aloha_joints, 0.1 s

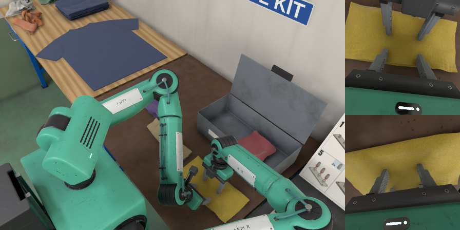R joints 102 31 -111 112 -76 75 -106, 471 -100 15, -18 0 -98, 2 -100 0, 65. L joints 103 -10 -114 121 57 -91 138, 409 -103 18, 67 1 -74, 2 -100 0, 65. Torso joints 510. Base. Camera -7 -480 1012, 43 55 -71, 78 -63 -2
[1.803, -0.174, -1.982, 2.108, 0.994, -1.585, 2.400, 0.59, 1.775, 0.542, -1.945, 1.958, -1.327, 1.303, -1.842, 0.59, 0.510, 0.000, 0.000, 0.000]

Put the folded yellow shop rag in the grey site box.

[1.800, -0.175, -1.987, 2.106, 0.991, -1.583, 2.401, 0.54, 1.770, 0.543, -1.949, 1.958, -1.331, 1.298, -1.842, 0.54, 0.509, 0.000, 0.000, 0.000]
